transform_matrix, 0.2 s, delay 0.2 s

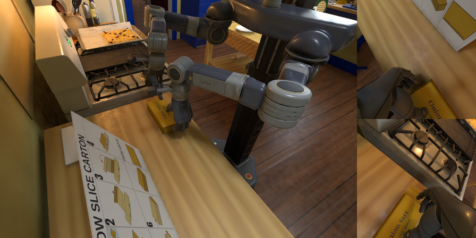R 457 -145 993, 3 44 -90, -6 -90 -44, 64, tips 15 -1 125, 18 97 126, 4 59 110, -13 63 114, -26 71 109. L 469 1 971, -4 -60 -80, -6 -80 60, 59, tips 15 -10 124, 21 -84 126, 4 -84 126, -13 -84 122, -28 -87 109. Base. Camera 756 466 1499, -41 -59 -69, -83 55 2
right matrix: 0.998 -0.062 0.032 0.457 -0.070 -0.897 0.437 -0.145 0.001 -0.438 -0.899 0.993; gripper: 0.064; thumb: 0.015 -0.001 0.125; index: 0.018 0.097 0.126; middle: 0.004 0.059 0.110; ring: -0.013 0.063 0.114; little: -0.026 0.071 0.109
left matrix: 0.998 -0.057 -0.036 0.469 -0.067 -0.799 -0.598 0.001 0.005 0.599 -0.801 0.971; gripper: 0.059; thumb: 0.015 -0.010 0.124; index: 0.021 -0.084 0.126; middle: 0.004 -0.084 0.126; ring: -0.013 -0.084 0.122; little: -0.028 -0.087 0.109
base: 0.000 0.000 0.000

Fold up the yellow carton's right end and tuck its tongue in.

right gripper: 0.072; thumb: 0.015 -0.013 0.123; index: 0.015 0.105 0.124; middle: 0.006 0.044 0.075; ring: -0.010 0.040 0.070; little: -0.022 0.039 0.062
left matrix: 0.998 -0.056 -0.037 0.469 -0.067 -0.798 -0.599 0.001 0.005 0.600 -0.800 0.971; gripper: 0.060; little: -0.027 -0.087 0.109
